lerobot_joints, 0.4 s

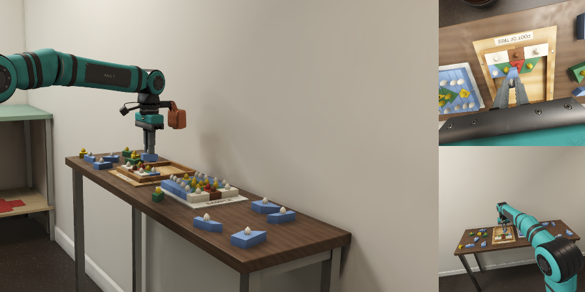R joints -32 14 84 0 82 15, 693 390 98, 1 0 -100, -29 96 0, 14. Camera 312 -1240 437, 35 92 -19, 93 -36 3
{"j1.pos": -31.7, "j2.pos": 14.1, "j3.pos": 83.7, "j4.pos": -0.3, "j5.pos": 81.6, "j6.pos": 14.8, "grip.pos": 13}

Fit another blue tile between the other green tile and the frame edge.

{"j1.pos": -37.3, "j2.pos": 16.7, "j3.pos": 80.7, "j4.pos": 0.0, "j5.pos": 81.7, "j6.pos": 24.5, "grip.pos": 6}
